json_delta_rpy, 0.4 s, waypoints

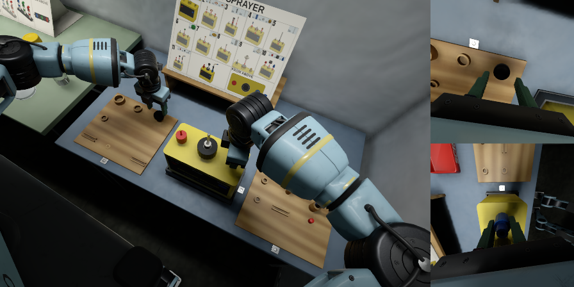R 485 -154 209, 0 0 -100, -96 -28 0, 30. L 579 207 72, -1 0 -100, 7 -100 0, 55. Base. Camera 222 -203 769, 43 19 -88, 49 -87 6

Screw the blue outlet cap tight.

{"right": {"position": {"x": 0.0, "y": 0.1, "z": 0.0}, "rotation": {"roll": 0.0, "pitch": 0.0, "yaw": -8.3}, "grip": 0.00}, "left": {"position": {"x": 0.0, "y": 0.1, "z": 0.0}}, "base": {"forward": 0.0, "left": 0.1, "turn_left": 0.0}}
